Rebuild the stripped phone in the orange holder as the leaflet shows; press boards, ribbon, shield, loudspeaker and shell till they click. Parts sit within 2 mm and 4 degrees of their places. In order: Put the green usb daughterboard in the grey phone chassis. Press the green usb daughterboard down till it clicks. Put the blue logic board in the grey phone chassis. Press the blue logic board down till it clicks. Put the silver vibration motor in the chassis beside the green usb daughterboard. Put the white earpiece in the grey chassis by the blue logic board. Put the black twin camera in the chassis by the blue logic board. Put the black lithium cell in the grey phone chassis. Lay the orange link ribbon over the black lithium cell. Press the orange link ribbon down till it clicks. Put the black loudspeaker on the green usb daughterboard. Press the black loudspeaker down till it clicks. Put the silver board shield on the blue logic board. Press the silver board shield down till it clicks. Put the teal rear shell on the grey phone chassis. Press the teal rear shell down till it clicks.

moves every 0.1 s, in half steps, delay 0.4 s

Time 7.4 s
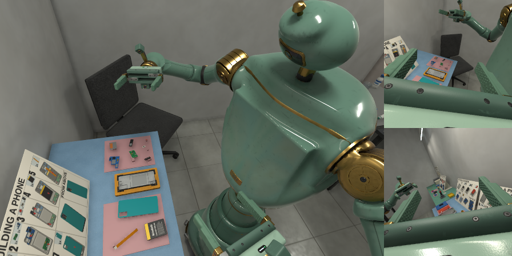C545 R463600392486483402402518511110e529638483 L524612307448509585585511551110e619636254

R466558458509496441500e445432506
R456578472515504439500e451428504
R446594489523514445500e459424504
R444606507533522457500e468426504
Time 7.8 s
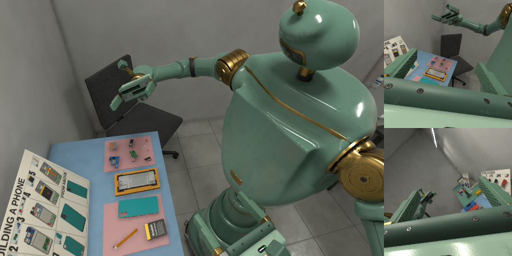C545 R462603378498476403414550490110e514629484 L524612307448509585585511551110e619636254

R451610519540528475500e478436503
R462608526549528496500e484444501
R474606537558526512500e490448503
R483602553562522517500e497454505
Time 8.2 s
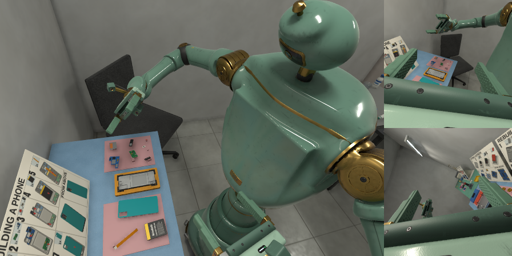C545 R451621373486493401443582502110e503614485 L524612307448509585585511551110e619636254

R491598567561516515500
R496592583562514512500
R501582594559512509500e507460508
R510574600558508505500e516470510 Le502496499
